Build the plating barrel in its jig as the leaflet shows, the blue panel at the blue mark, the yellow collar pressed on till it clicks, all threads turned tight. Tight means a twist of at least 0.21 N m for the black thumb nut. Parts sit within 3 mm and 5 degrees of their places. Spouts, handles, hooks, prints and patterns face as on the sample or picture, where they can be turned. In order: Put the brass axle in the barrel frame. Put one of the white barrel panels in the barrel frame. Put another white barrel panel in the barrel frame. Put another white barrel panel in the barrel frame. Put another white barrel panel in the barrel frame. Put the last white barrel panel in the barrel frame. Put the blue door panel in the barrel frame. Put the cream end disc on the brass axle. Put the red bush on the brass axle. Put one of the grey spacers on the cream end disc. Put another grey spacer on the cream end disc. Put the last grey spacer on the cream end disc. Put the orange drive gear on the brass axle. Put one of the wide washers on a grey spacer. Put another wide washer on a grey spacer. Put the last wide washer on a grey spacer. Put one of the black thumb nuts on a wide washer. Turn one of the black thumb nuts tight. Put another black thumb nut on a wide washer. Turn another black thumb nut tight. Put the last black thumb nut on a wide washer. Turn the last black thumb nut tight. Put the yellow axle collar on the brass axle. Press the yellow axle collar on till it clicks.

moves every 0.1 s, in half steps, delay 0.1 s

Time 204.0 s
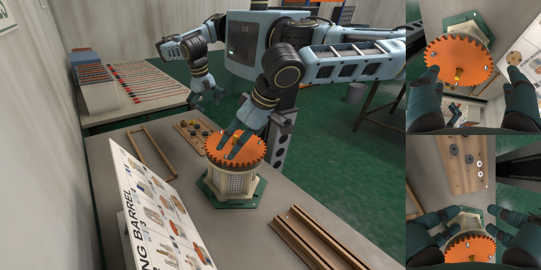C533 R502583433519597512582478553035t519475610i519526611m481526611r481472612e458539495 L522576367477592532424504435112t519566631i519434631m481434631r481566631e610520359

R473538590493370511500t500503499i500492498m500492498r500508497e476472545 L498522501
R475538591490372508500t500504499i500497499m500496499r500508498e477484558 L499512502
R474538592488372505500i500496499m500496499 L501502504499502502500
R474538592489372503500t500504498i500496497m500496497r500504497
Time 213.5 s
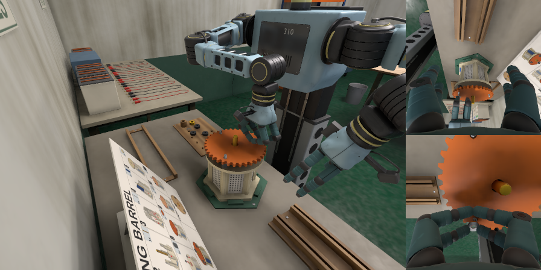C533 R538588380500600500449500586000t519493608i519506608m481513610r481487609e494531444 L559579339473591532424500435112t519566631i519434631m481434631r481566631e648520341

R498514508
R499514504
R499518504
R499516502
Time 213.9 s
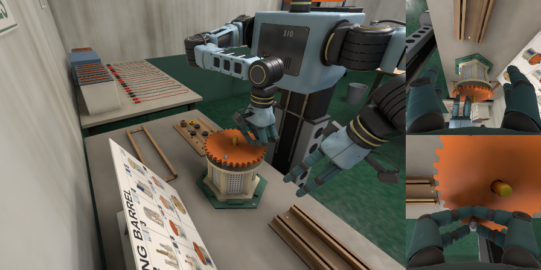C533 R537591381501600501449499586000t519493608i519506608m481513610r481487609e494533444 L559579339473591532424500435112t519566631i519434631m481434631r481566631e648521341

R499512502
hold
hold
hold
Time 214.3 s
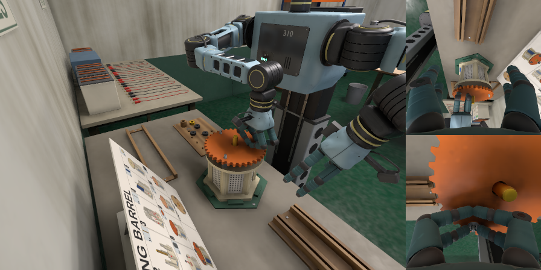C533 R537592381501600501449499586000t519493608i519506608m481513610r481487609e494534444 L559579339473591532424500435112t519566631i519434631m481434631r481566631e648521341

hold
Rt500497500i500502500m500500498r500500498
Rt500492501i500508501m500503499r500497499
R501496504t500489501i500512501m500506500r500494500
R501482504t500491501
R498466508500504500500
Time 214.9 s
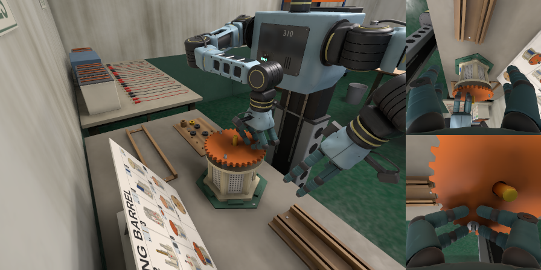C533 R537591381501600501449499586018t519482609i519517609m481518609r481482609e494533444 L559579339473591532424500435112t519566631i519434631m481434631r481566631e648521341

R488452532500514500500m500502500
R474452559500526500500
R458470590500538500500
R449492611500544500500
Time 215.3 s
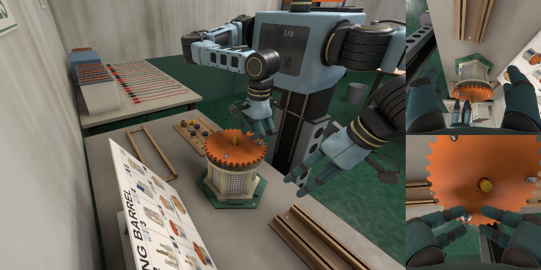C533 R534584388501600501460500592021t519481609i519519609m481519609r481481609e488531450 L559579339473591532424500435112t519566631i519434631m481434631r481566631e648521341

R444512620500548500500
R443522624500550500500
R445528624502554501500
R446532622502556501500
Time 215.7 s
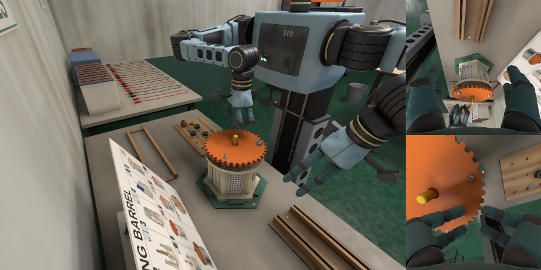C533 R524587407501600499487501599021t519481609i519519609m481519609r481481609e478533469 L559579339473591532424500435112t519566631i519434631m481434631r481566631e648521341

R448536623502560501500
R450540623502562501500
R453546624502564501500
R460552624502564499500
